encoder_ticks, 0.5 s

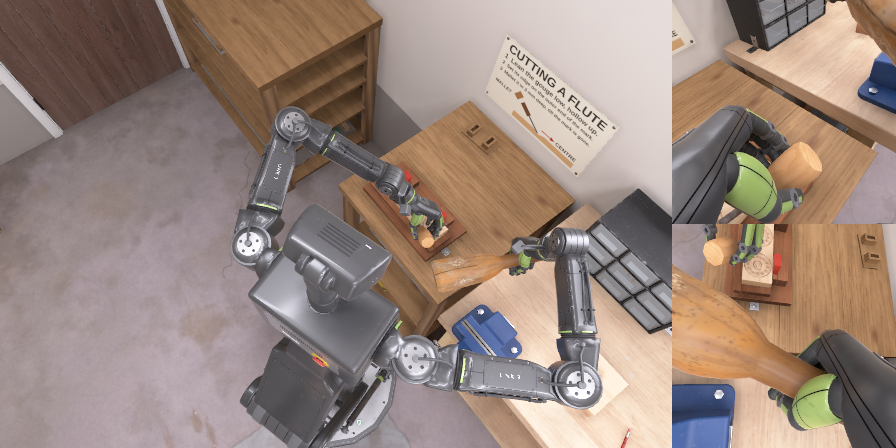R joints 98 67 -87 100 105 -87 -6, 418 -312 1071, -40 -17 -90, 65 65 -40, 0, tips 14 46 120, 21 43 123, 4 44 123, -12 47 122, -27 47 108. L joints 102 25 -117 105 96 -23 39, 412 -64 982, -34 -29 -89, -68 73 2, 32, tips 12 -20 124, 20 -67 126, 4 -66 125, -12 -63 121, -27 -62 109. Torso joints 461. Base. Camera -174 -203 2278, 33 26 -91, 59 -81 -2
3158,2808,1061,3191,3238,1053,1985,0,14,46,120,21,43,123,4,44,123,-12,47,122,-27,47,108,3203,2331,722,3248,3141,1783,2487,32,12,-20,124,20,-67,126,4,-66,125,-12,-63,121,-27,-62,109,461,0,0,2048

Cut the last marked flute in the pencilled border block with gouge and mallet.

3157,2806,1063,3180,3252,1049,1979,0,28,81,98,16,13,101,5,34,117,-12,47,122,-27,46,109,3208,2328,719,3254,3130,1786,2503,17,17,-59,110,20,-44,118,4,-56,121,-12,-59,119,-27,-63,109,462,0,0,2048
